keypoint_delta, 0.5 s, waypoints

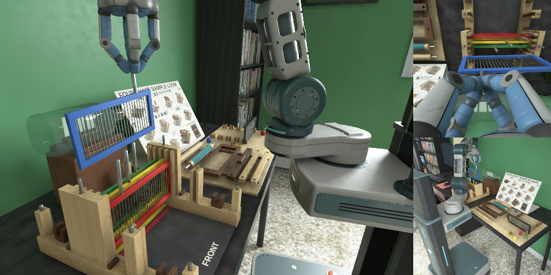R -151 24 512, 0 100 0, -93 0 -37, 1, tips 0 -6 156, 9 0 156, 0 13 157, -10 0 156. Base. Camera 388, 1 33 94, 100 -2 0

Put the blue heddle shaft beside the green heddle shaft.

R499526495494500500502500504t500527480i456502456m500452450r544502457 B500500500
